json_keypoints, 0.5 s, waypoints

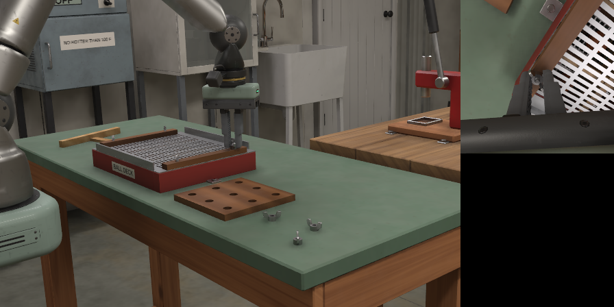R 524 -76 69, 0 0 -100, -60 80 0, 12. Base. Camera -276 -1129 369, 58 78 -24, 79 -61 -5
{"arm": {"points": [524.3, -76.6, 189.3, 533.8, -89.4, 69.3, 514.5, -63.4, 69.4]}, "base": [0.0, 0.0, 0.000]}

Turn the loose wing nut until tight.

{"arm": {"points": [524.4, -76.5, 189.3, 541.4, -98.6, 69.3, 506.9, -54.1, 69.4]}}
